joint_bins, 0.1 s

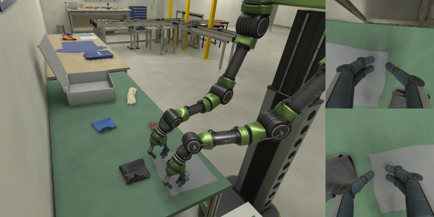R joints -7 15 73 -12 -52 -161, 617 -173 53, -4 0 -100, -99 14 4, 24, tips 0 -21 146, 12 20 147, -12 20 147. L joints -22 25 59 -16 -49 -154, 635 24 52, -4 0 -100, 100 -3 -4, 24, tips 0 21 145, 12 -20 146, -12 -20 147. Torso joints 738. Base. Camera 1002 522 817, -43 -75 -51, -88 47 4

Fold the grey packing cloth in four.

128 129 125 129 130 127 49 128 128 128 128 128 128 128 128 128 127 130 123 127 131 129 49 128 128 128 128 128 128 128 128 128 128 128 128 128
